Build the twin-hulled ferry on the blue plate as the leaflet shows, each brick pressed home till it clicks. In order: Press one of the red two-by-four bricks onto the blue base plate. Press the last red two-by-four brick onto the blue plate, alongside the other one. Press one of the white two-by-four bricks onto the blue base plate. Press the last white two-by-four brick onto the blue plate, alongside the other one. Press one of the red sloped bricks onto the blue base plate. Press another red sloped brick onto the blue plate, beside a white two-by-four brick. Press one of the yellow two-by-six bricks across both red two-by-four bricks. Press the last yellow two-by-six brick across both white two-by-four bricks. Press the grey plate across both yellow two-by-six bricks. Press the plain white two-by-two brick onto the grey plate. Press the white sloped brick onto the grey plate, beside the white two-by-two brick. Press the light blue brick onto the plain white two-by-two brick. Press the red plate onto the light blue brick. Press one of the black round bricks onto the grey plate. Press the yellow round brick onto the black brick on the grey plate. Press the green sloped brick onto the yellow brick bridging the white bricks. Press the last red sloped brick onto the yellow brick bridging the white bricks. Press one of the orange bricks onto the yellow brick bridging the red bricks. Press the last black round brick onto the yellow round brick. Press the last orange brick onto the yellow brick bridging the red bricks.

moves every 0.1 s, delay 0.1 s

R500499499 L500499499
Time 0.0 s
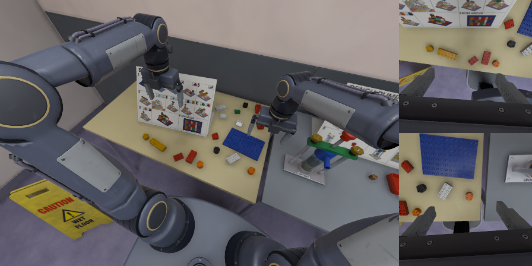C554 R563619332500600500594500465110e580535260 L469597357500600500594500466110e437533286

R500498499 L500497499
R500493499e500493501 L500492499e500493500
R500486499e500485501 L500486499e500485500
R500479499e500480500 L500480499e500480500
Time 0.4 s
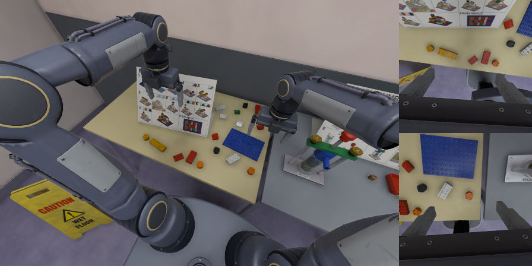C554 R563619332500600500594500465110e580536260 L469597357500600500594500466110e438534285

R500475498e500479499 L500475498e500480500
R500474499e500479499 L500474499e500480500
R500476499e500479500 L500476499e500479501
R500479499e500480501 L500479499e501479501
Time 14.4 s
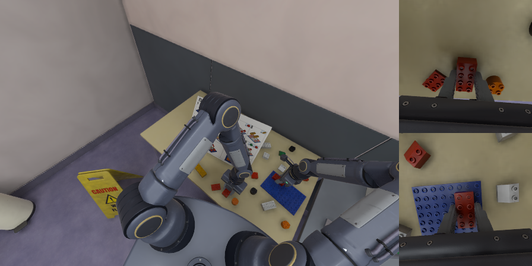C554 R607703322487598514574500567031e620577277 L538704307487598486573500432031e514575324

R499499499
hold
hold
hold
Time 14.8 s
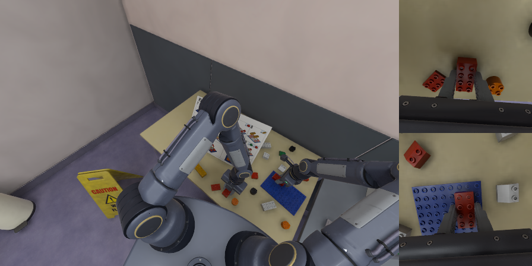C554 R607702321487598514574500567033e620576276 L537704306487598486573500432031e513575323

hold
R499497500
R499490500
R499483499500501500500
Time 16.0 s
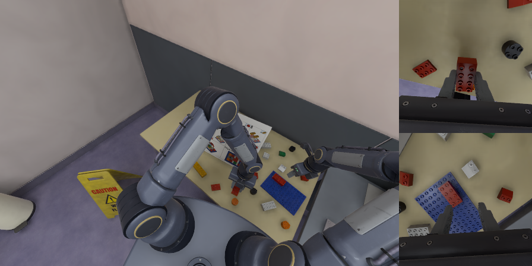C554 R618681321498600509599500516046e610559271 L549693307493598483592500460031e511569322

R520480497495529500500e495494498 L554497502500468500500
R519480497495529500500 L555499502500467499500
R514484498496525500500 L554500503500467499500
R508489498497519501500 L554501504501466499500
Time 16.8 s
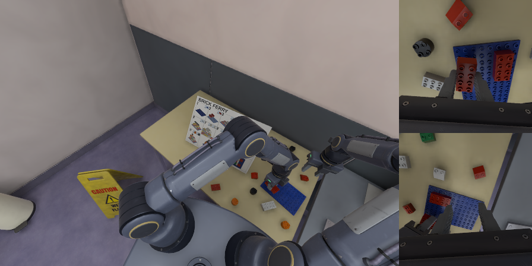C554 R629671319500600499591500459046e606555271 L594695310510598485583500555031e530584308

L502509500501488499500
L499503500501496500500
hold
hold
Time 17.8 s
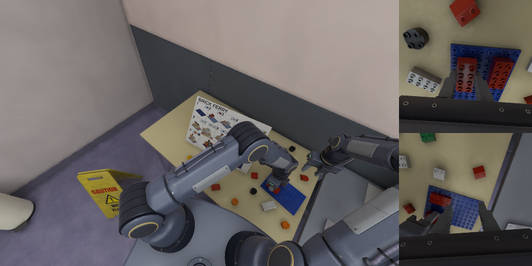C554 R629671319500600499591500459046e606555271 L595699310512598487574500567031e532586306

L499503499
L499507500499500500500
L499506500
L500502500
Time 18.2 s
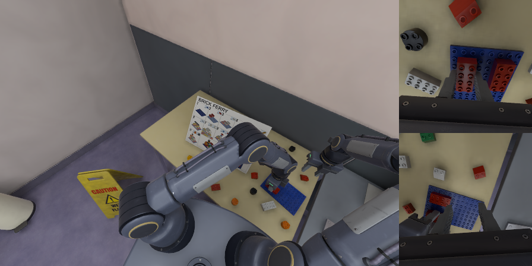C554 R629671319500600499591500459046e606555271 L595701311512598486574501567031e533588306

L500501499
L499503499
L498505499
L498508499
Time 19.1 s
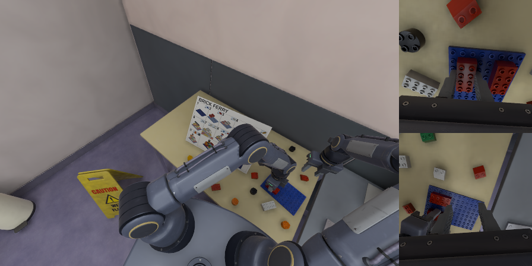C554 R629671320500600499591500459046e607555271 L596702311513598486574500567031e534590307

L498500499500500500510
L498499499
hold
hold
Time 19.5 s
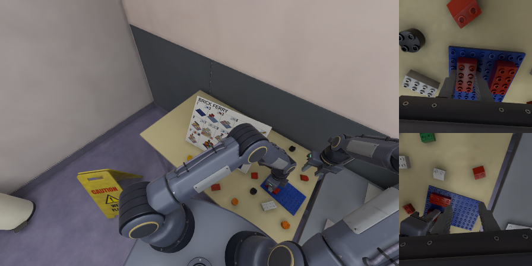C554 R629671319500600499591500459046e606555271 L595702310513598486574500567031e533589306

hold
hold
L499497500
L499489500
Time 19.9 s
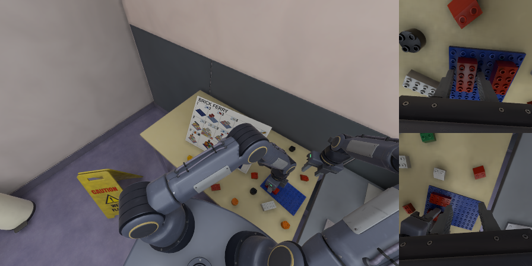C554 R629671319500600499591500459046e606555271 L595702310513598486574500567041e533589306

L497480500
L488477502501500500500
R498500498500501500500 L476480506502500501505
R491503494500506500500 L463487510502501502500
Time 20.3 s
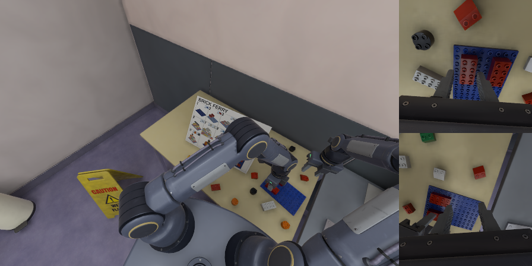C554 R629671319500600499591500459046e606555271 L592694311512598487574500567041e531583306

R483507489500511499500 L453494513502501502500
R474512483500515499500 L448498514502501502500e477479516
R466516477501518500500 L447500513502502502500
R462518474501519500500 L448501513
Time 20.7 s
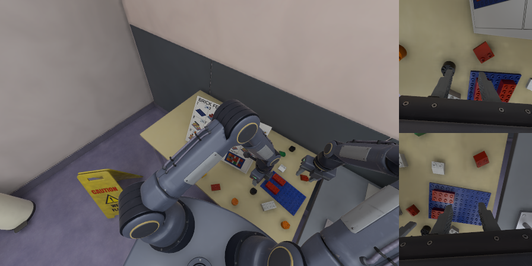C554 R620676313500600499582500443046e603553271 L571692317509599490575500566046e522571310

R462518474500519500500 L450500513502501502500
R461519474500519500500 L448501514502501502500
R461519474500519500500 L448501514502501502500
R461519474500519500500 L448501514502501502500
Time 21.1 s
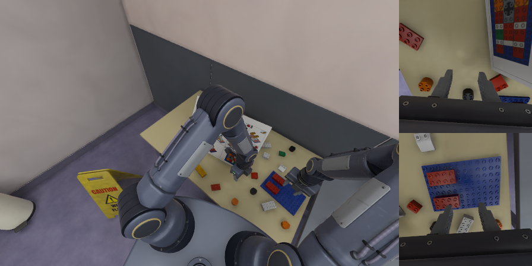C554 R604684302500600500562500422046e596551276 L549693323507599492576500565046e512565316

R463519475500519500500 L450501513502501502500
R466519477500519500500 L448501513502501502500
R472518481500518500500 L449501513502501502500
R481515486500516500500 L449501514502502502500
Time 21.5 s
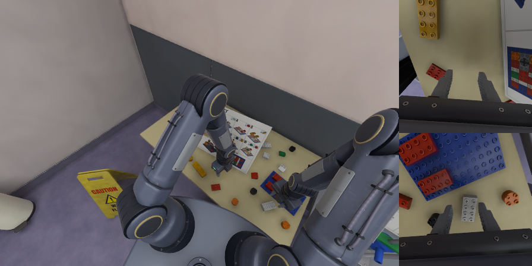C554 R589693292500600500537500407046e588555287 L527693328505600495577500564046e503561321

R490511492500512500500 L449501513502501502500
R495506497500507501500 L453503512503501502500
L459505511503501502500
R499499499500500500500 L471507507502501502500
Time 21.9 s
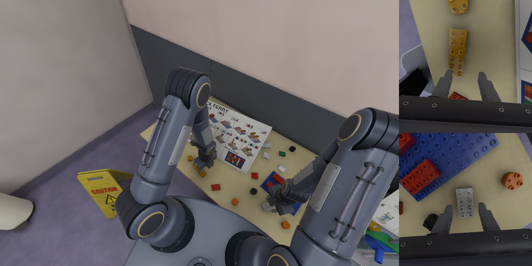C554 R585697289500600500522500402046e587560293 L506694334502600498579500562046e493559325

R500499499 L483507504
L493504502
L498501500
hold
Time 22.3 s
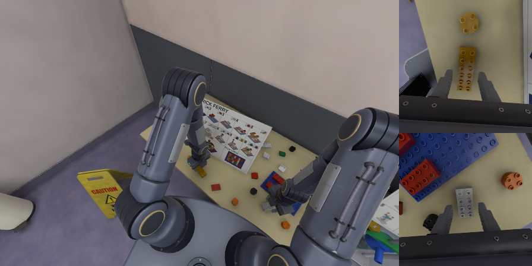C554 R586697288500600500522500403046e587560292 L500697336501600499579500561046e491560328

hold
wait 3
R499500500 L501500499
hold
hold
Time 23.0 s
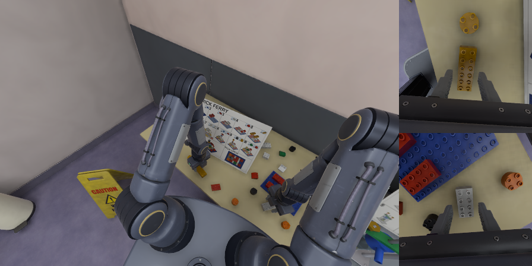C554 R586697289500600500523500403046e587560293 L500697336500600499579500561046e491561328

R500500499
hold
R500503499
R500511499501500500500
R500515499
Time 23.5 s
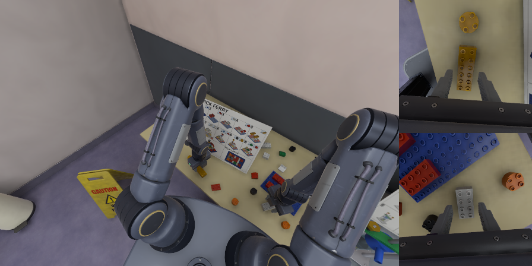C554 R586698289500600500523500403046e587561293 L500697336500600499579500561046e491561328

R500515499
R499510499500500500475
R499505499
hold
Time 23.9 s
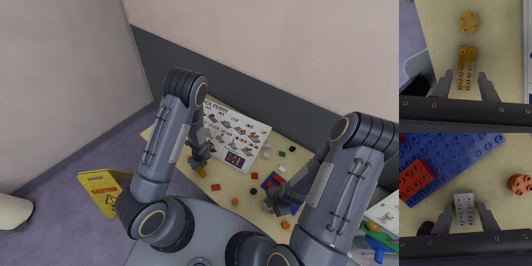C554 R586704288500600500523500403046e589567297 L500697336500600499579500561046e491561328

hold
hold
hold
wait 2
R501490500500503500500
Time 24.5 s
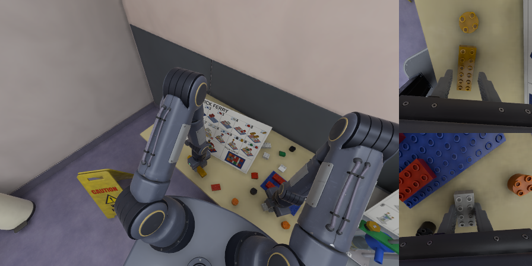C554 R586704288500600500523500403031e590568297 L500697336500600499579500561046e491561328

R504480502500507500500
R513473508500516500500
R523472514500524500500
R533478519500527500500
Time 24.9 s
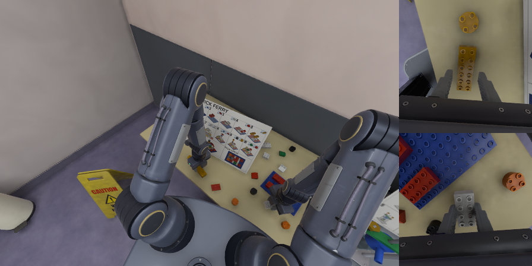C554 R588697290500600500510500400031e589560291 L500697336500600499579500561046e491561328

R539486523500528500500
R542491525500529500500
R541496525500528499500
R537503522500528499500
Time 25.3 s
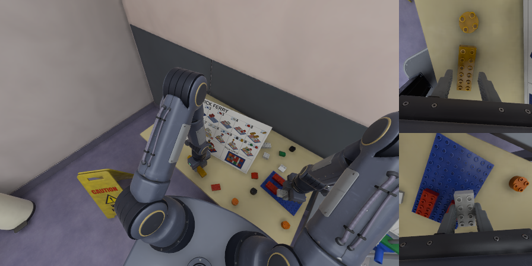C554 R605690300499600500468500405031e591555285 L500697336500600499579500561046e491561328

R530509518501528500500
R518512511501524500500
R508511504500518499500
R502507501500510499500
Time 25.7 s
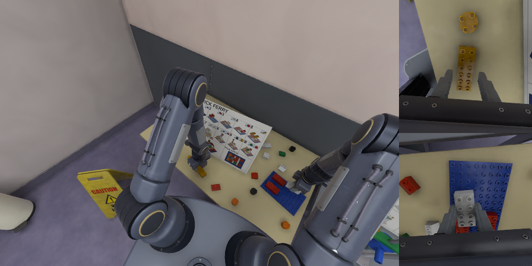C554 R617693309499600500432500426031e593562290 L500697336500600499579500561046e491561328

hold
hold
hold
R499509499
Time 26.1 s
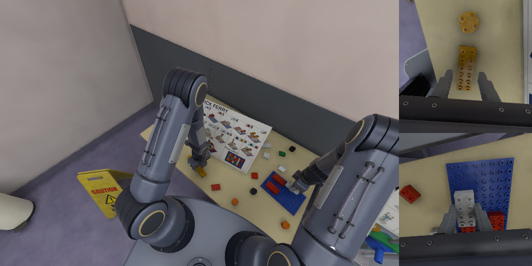C554 R618695309500600500426500433031e593564292 L500697335500600499579500561046e491561328

R499517499
R498514499
R498505500501500500500
R498501500
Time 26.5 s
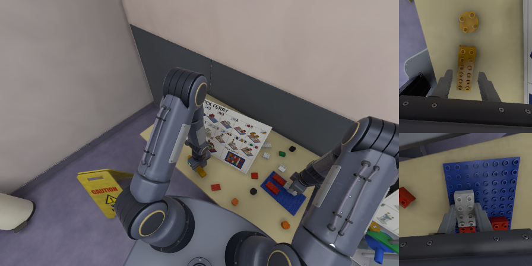C554 R618701309500600500426500432031e595568294 L500697335500600499579500561046e491561328

R499500500
R500501500
R500501499
R500502499
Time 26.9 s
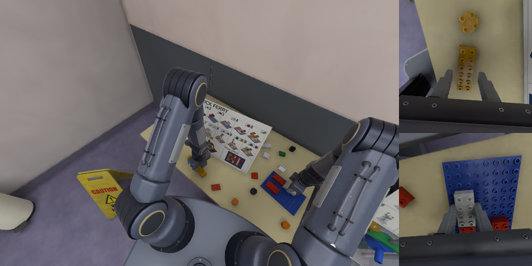C554 R618701309500600501426500432031e596568294 L500697335500600499579500561046e491561328

R499503499
R499505499
R499508499
R499510499
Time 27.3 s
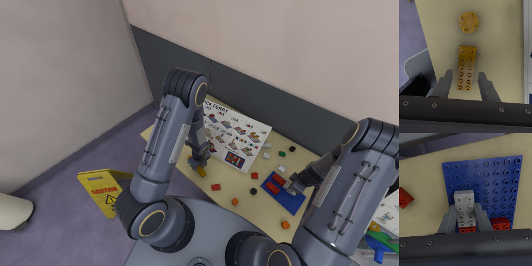C554 R618702309500600501426501433031e597569294 L500697336500600499579500561046e492561328

R499511499
R499510499
hold
hold
R499505499
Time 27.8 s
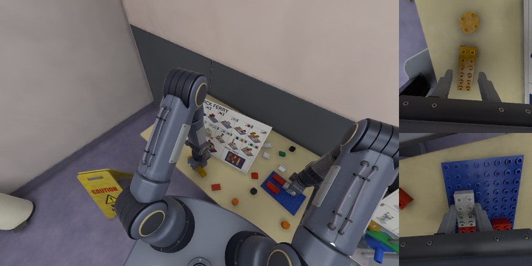C554 R619703310500600501426501433031e597570295 L500697336500600499579500561046e492561329

R499501499500500500510
R499500499
hold
hold
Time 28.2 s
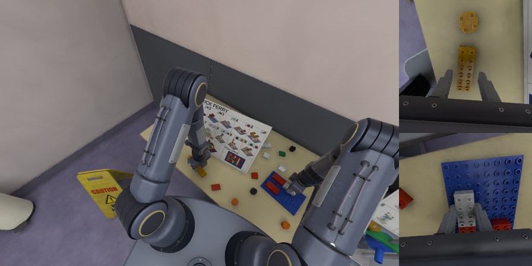C554 R618703309500600501426501433031e597570294 L500697336500600499579500561046e491561328

hold
hold
hold
hold
hold
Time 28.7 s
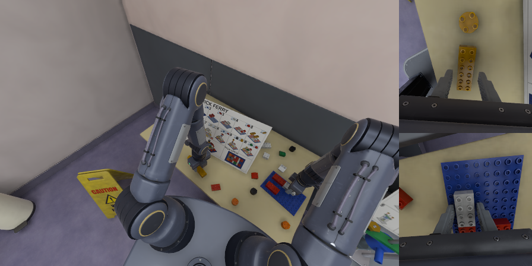C554 R618703309500600501426500433041e597570295 L500697336500600499579500561046e491561328

hold
R499497500
R499489502500498500500
R500480506501495501500
R500472518501492502500
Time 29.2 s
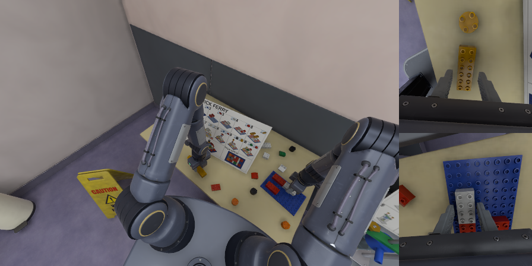C554 R618700310500600501428500431041e596568294 L500697335500600499579500561046e491561328

R500468531502490502505e489485495
R500470538502489502500e491491498
R501472543502488502500e492497502
R500475544501488502500e494502506
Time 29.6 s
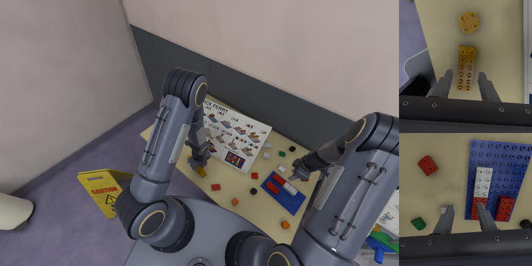C554 R618687324496600503439500421044e592562292 L500697336500600499579500561046e491561328

R500476545501489502500
R501477545502489502500
R500478545502488502500
R497482545502488502500
